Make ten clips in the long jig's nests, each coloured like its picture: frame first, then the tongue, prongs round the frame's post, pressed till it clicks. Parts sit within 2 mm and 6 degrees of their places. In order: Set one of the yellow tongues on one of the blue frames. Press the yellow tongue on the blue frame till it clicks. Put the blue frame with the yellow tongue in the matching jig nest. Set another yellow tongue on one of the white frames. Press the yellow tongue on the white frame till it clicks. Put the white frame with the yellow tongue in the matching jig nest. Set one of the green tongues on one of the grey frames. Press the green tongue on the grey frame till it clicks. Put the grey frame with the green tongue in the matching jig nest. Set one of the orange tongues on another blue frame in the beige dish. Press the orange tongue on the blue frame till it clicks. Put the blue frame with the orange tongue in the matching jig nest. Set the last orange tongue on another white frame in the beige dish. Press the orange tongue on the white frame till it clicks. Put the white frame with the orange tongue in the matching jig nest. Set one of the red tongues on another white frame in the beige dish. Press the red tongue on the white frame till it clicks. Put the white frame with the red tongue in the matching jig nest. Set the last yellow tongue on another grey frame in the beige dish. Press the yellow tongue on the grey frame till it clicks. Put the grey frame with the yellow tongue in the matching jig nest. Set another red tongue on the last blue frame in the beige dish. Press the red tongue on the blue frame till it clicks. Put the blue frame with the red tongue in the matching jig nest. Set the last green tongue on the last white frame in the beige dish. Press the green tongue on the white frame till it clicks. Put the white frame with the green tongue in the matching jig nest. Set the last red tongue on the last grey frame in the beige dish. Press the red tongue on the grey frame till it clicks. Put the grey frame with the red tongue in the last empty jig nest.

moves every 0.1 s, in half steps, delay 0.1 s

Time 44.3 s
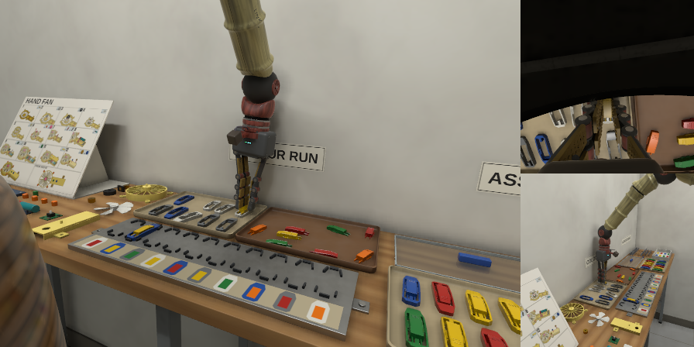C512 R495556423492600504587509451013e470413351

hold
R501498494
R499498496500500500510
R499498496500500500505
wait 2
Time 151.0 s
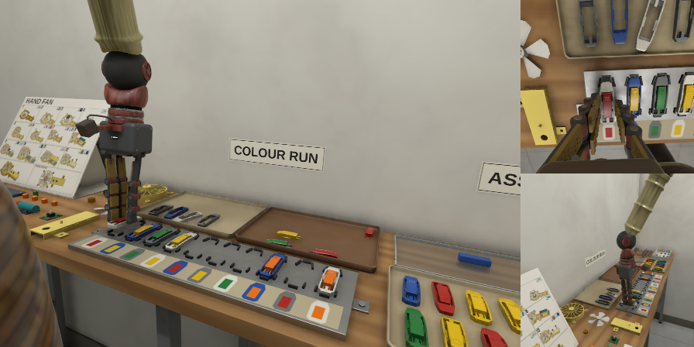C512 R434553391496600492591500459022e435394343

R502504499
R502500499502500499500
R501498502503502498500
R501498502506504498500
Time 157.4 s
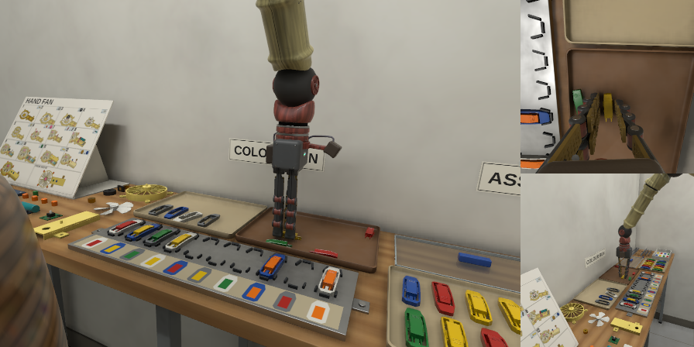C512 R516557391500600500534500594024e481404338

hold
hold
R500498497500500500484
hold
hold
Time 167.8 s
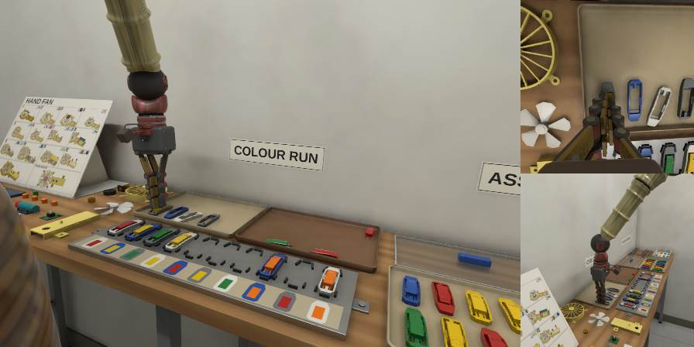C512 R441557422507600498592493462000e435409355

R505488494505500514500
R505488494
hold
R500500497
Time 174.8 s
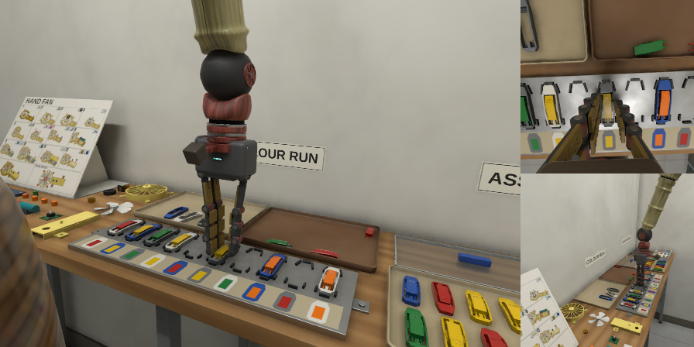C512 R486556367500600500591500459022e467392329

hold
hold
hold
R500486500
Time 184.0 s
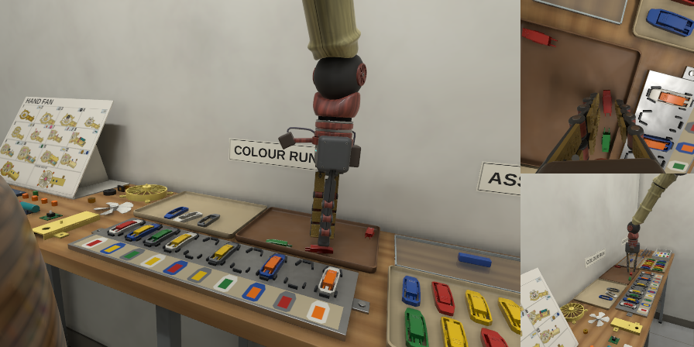C512 R531554376500600500487500401025e490402328

R499512498
R499508498
hold
hold
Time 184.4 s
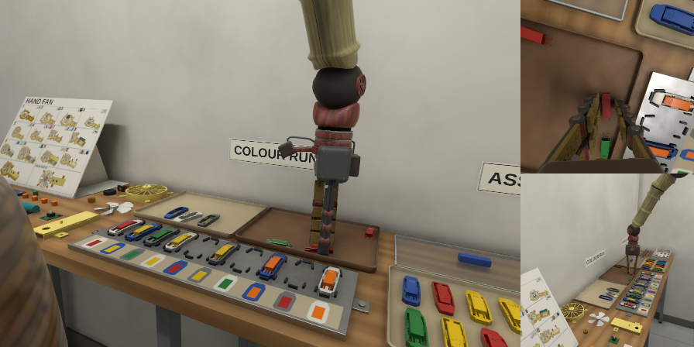C512 R532558376500600500487500401025e491404329

R499496498502500499483
hold
hold
hold
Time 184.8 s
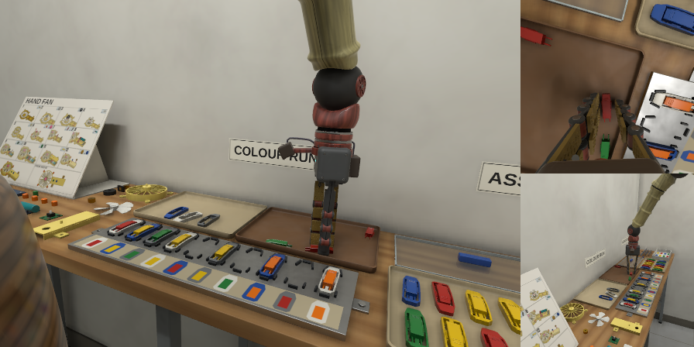C512 R532558376500600500487500401025e490404329

hold
hold
hold
hold
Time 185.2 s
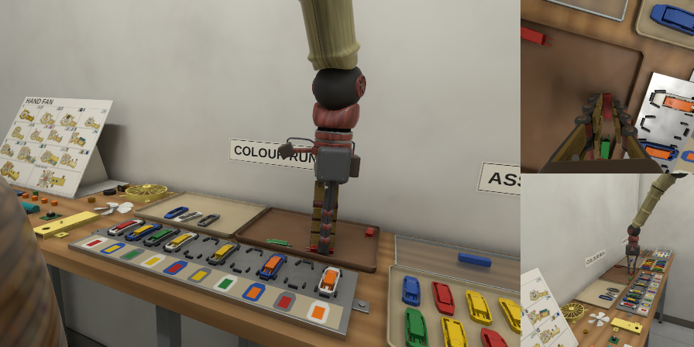C512 R532558376500600500487500401014e490404329

hold
hold
hold
hold
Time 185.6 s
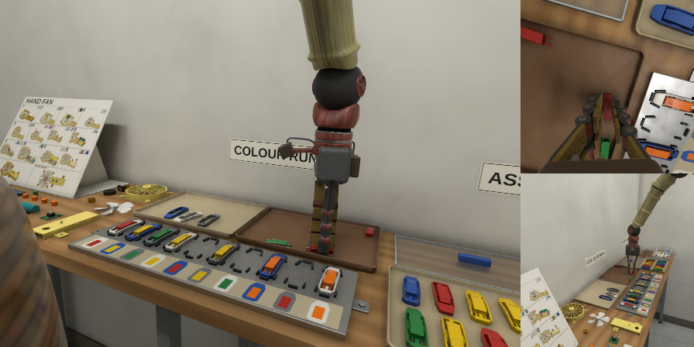C512 R532558376500600500487500401013e490404329

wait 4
R497478500
R496460501500496500500
R489460506500484500500
R478478507497470500500
R464490515497448500500
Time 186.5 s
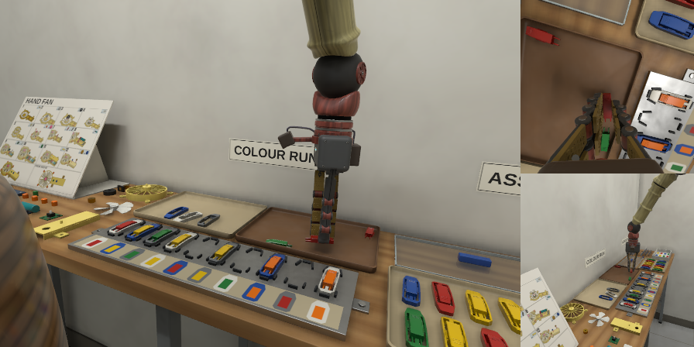C512 R530552377500600500495500400013e488400328

R452490523499428498500
R443490528500412500500
R437488530500404500500
R436490531497400500500
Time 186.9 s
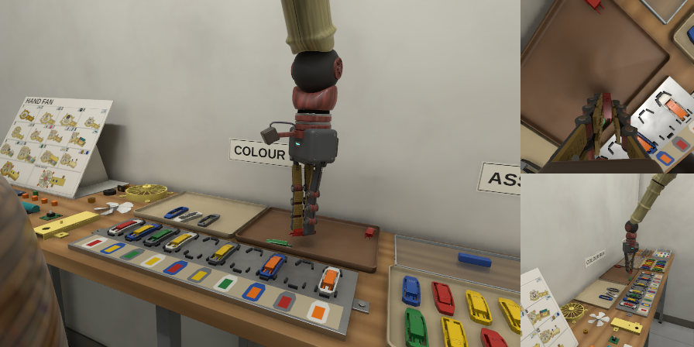C512 R520551382501600500547499412013e481398331

R436490531497400500500
R437492530498400501500
R437494530498400501500
R437494530497400500500
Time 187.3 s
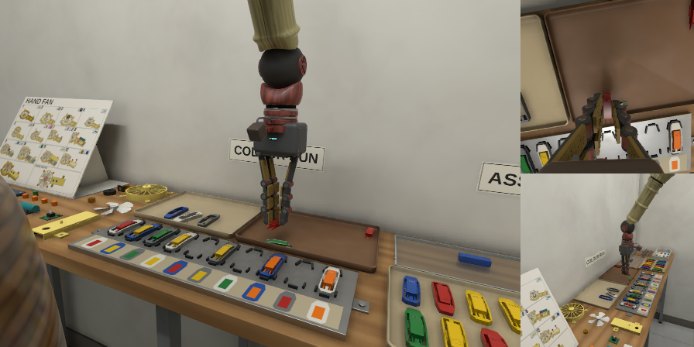C512 R507549389502600499593497465013e473397335

R438494531497400500500
R438494531496400501500
R437498530496400501500
R437498530497400502500
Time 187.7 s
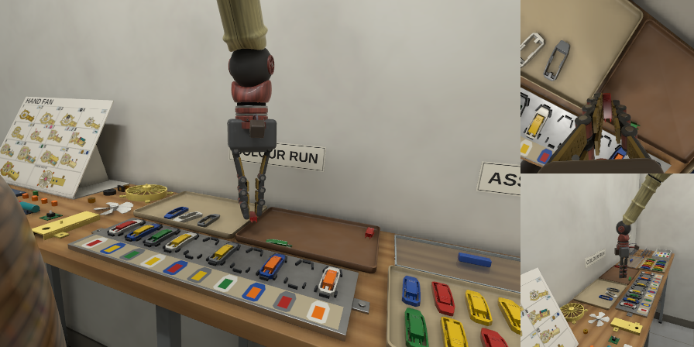C512 R494549396504600498593497535013e465397339

R437498530497400502500
R439498528496400501500
R439500528494400502500
R438500531494400502500
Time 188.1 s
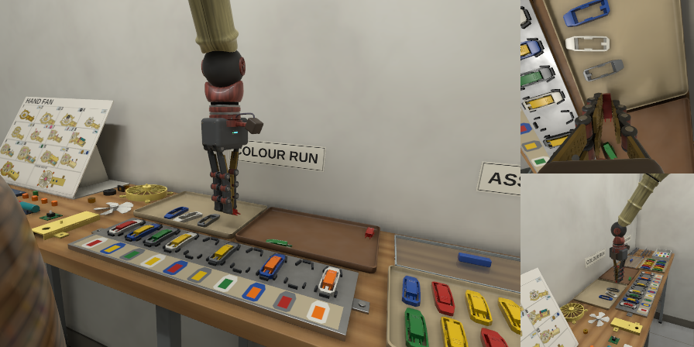C512 R481549402505600498547500588013e457398343

R438500531494400502500
R439502528494400502500
R439502528494400502500
R438502531494400502500
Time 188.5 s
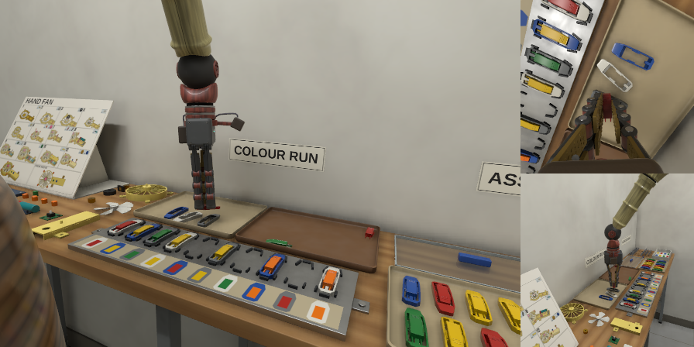C512 R468550409507600497477505597013e449400347

R439504528492402503500
R445506526492408503500
R451506522495420504500
R465504516497440502500
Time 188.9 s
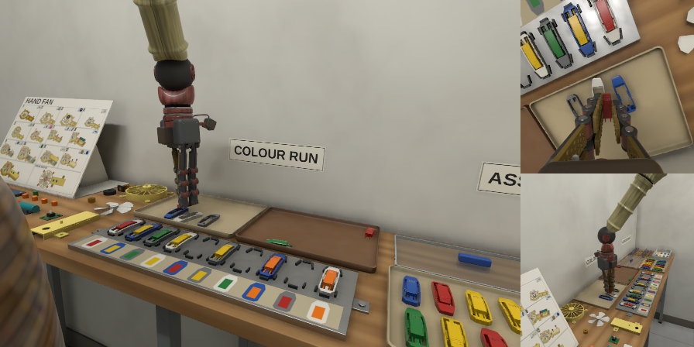C512 R456552416508600496421509560013e442403351

R477504510498460501500
R490502503498480501500
hold
hold
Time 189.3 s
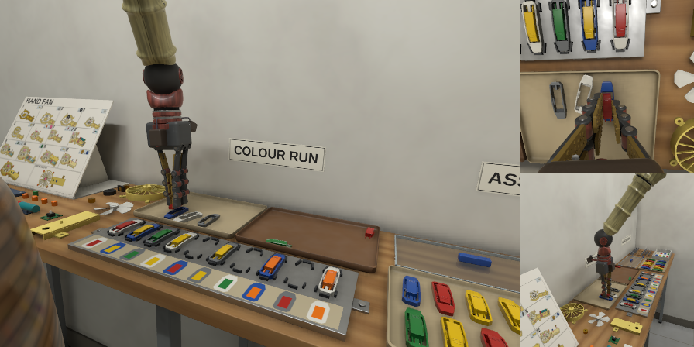C512 R451553418508600496408509539013e440404352

R500496497
hold
hold
R502496496
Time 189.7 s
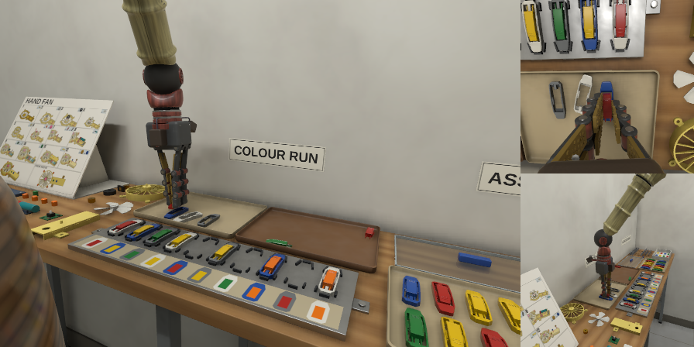C512 R451553418508600496408509539013e440404353

hold
hold
hold
R502504496
R502510496
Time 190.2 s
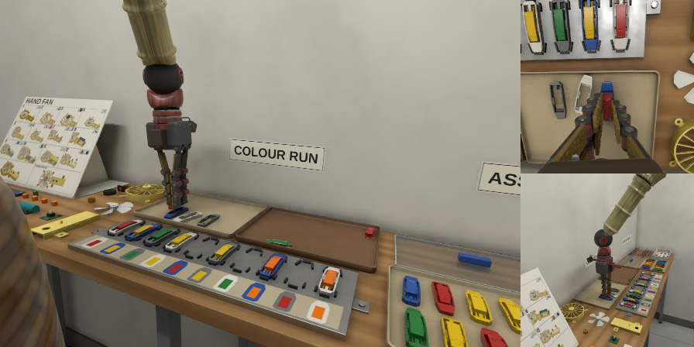C512 R451553418508600496408509539013e440405353

R502512496
R502508496
R502504496
R500500497
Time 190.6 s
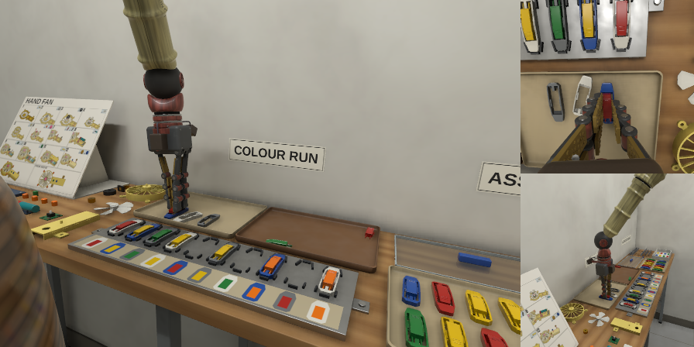C512 R452556418508600496408509539013e440406353

R498500497500498500500
R496500498
R494500499
hold
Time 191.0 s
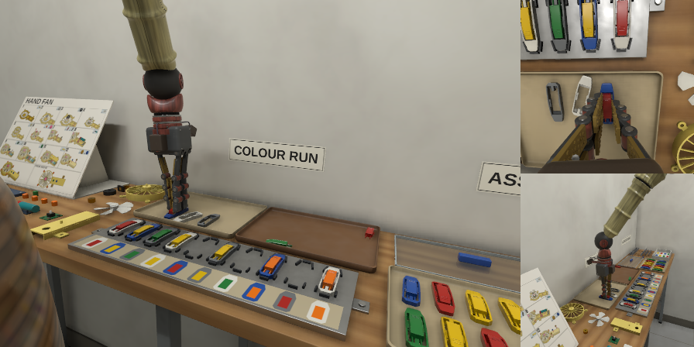C512 R451556418508600497408509538013e440406353

R496500498
hold
hold
hold
R500498497
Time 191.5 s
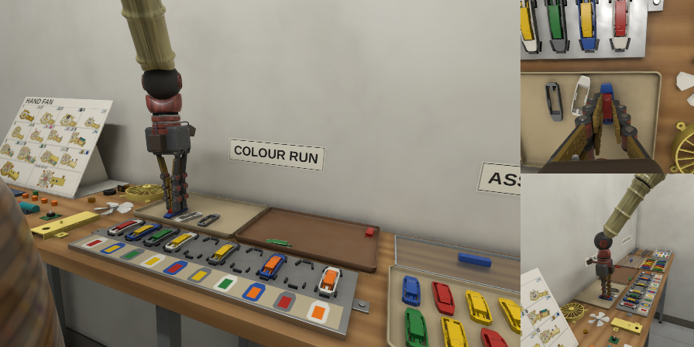C512 R451556418508600496408509538013e440406354

R500498497501500502510
R500498497501500502506
hold
R500498497500500500500
hold
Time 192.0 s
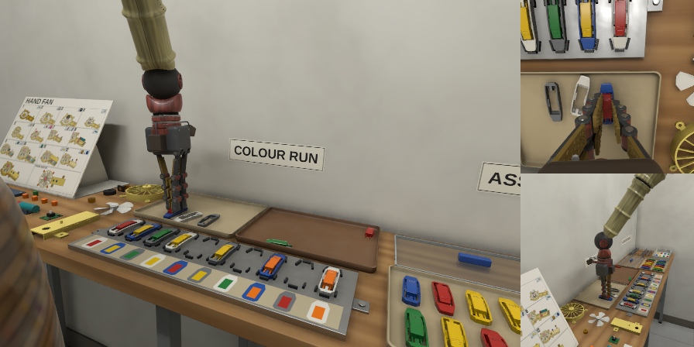C512 R451556418508600497408509538015e440406353

hold
hold
R502490496
R502488496
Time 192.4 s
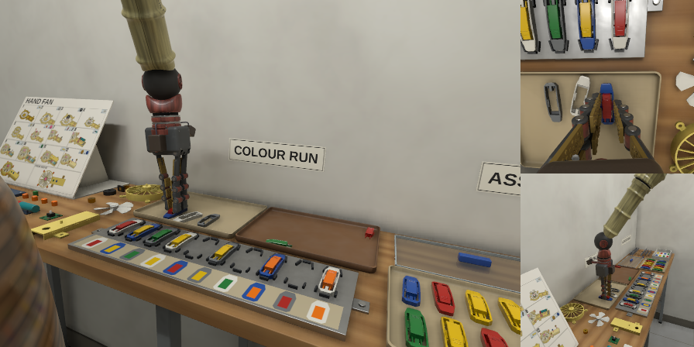C512 R451556418508600497408509538019e440406353

R502488496501500502500
R502492496501500504500
hold
hold
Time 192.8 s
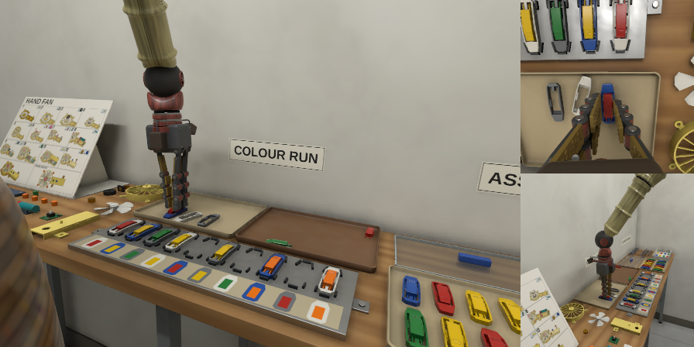C512 R451555418506600497408507538019e441405353

R500496497
R500496497502500499487
hold
hold
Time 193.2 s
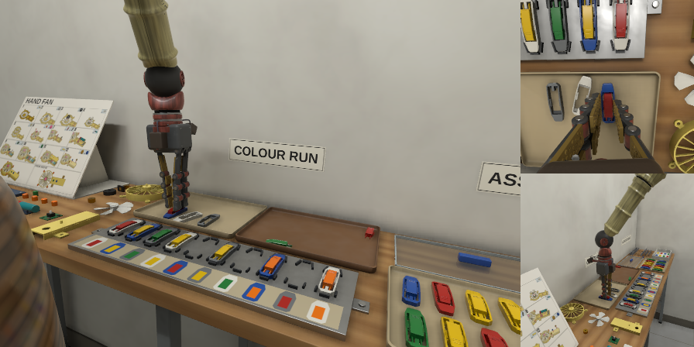C512 R451555418507600497408507538019e440405352

hold
hold
hold
hold
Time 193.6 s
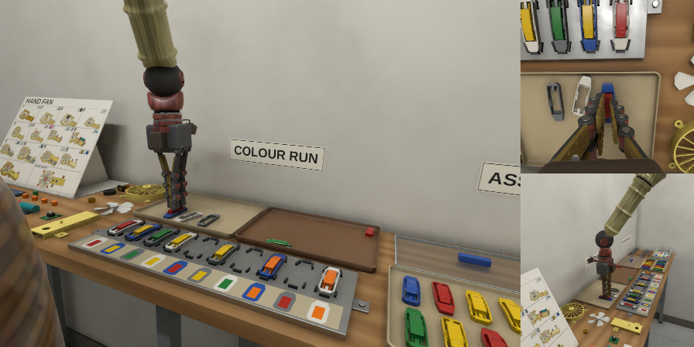C512 R451555418507600497408507538003e440405352

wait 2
R502500496
R502506496
R502512493
R503514490
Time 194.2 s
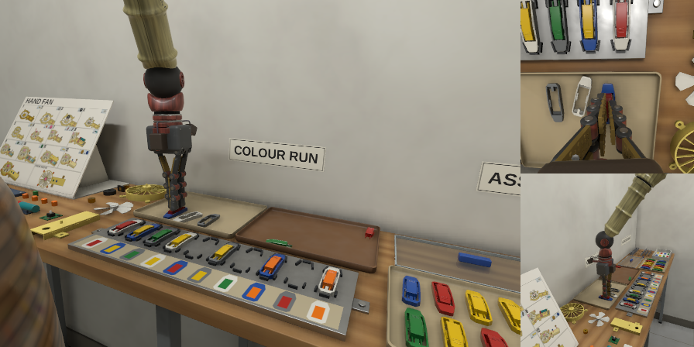C512 R451555418507600498408507538003e441405353

R503520488
R502526486
R502532486
R502536483
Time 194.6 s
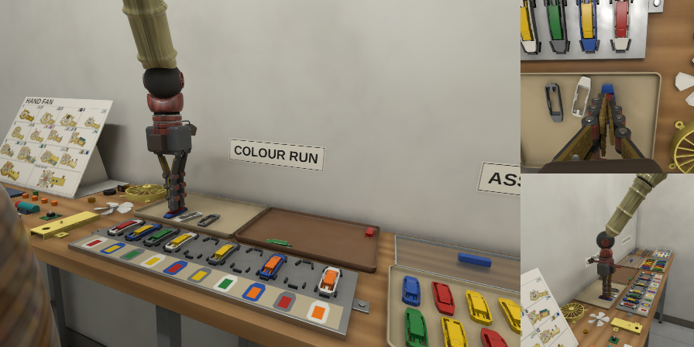C512 R451556417507600499408506538000e441406353

R500538483
R498542481
R498540481
R498540481
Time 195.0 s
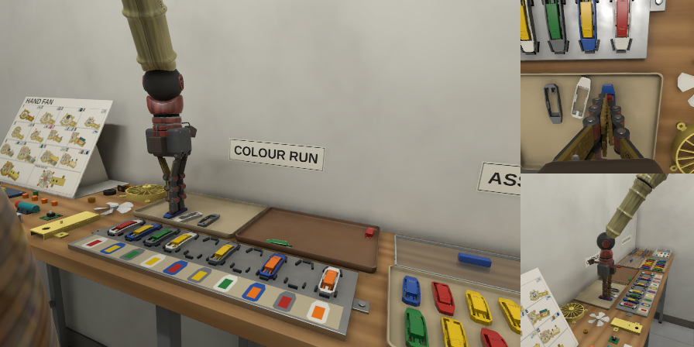C512 R451557417507600499408506538000e441406353

hold
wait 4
R498530484
R499520488
R498512491496500501500
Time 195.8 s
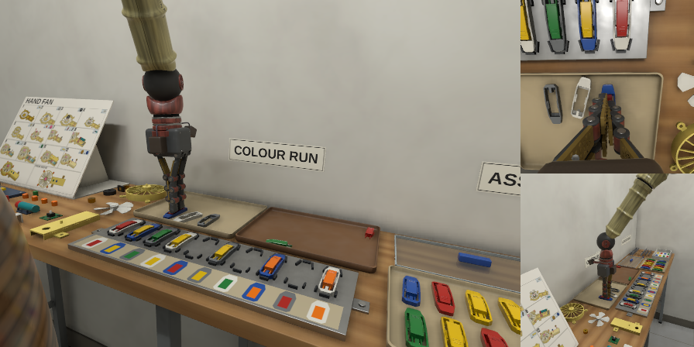C512 R451557417507600499408507538000e441407353

R500502493497500502526
R500494497502500509500
R501488502505500514500
R501488502
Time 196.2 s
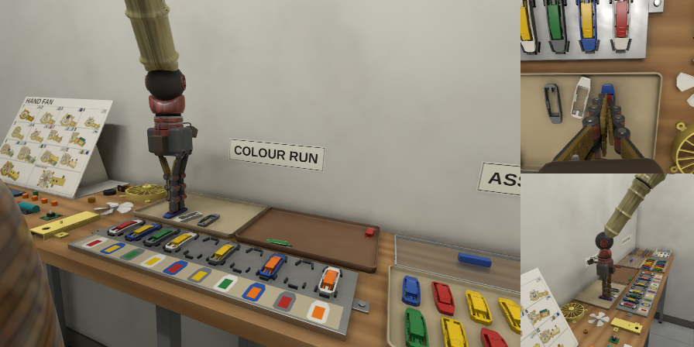C512 R451556418503600498408503538004e442405353

hold
R499500496501498502500
R500506497
R500508497
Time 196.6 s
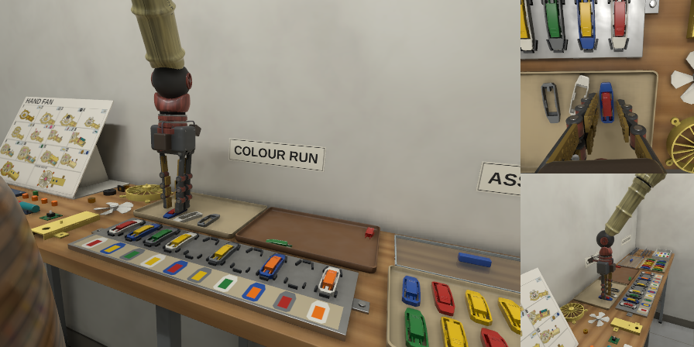C512 R451556418500600500407500538032e443405353

R502506499
hold
hold
R500496497500500500485
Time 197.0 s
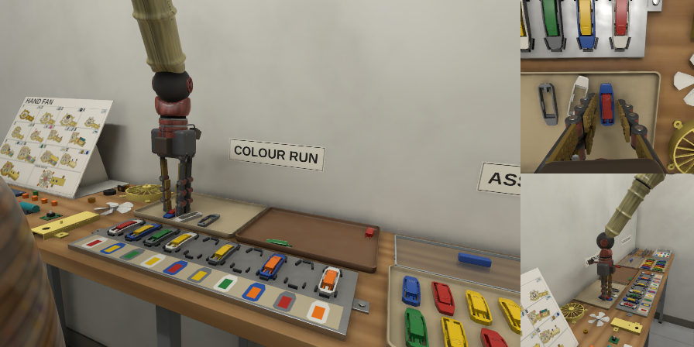C512 R451558418500600500407500538032e443406353

hold
R500498497
hold
hold
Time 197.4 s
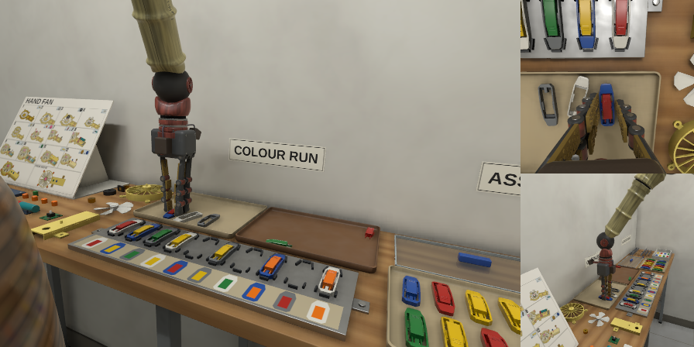C512 R451558418500600500407500538024e443406353

hold
hold
hold
R500496497502500499490
